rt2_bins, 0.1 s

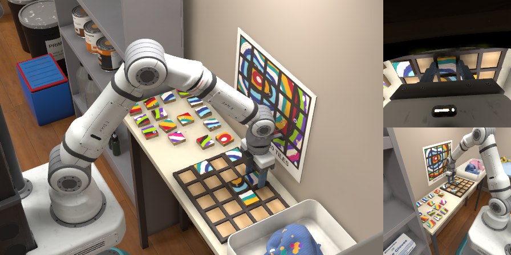R 551 -202 828, 1 0 -100, -3 -100 0, 56. Camera -172 -1079 2057, 37 64 -68, 87 -50 0

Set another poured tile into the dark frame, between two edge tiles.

0 127 130 133 128 128 128 125
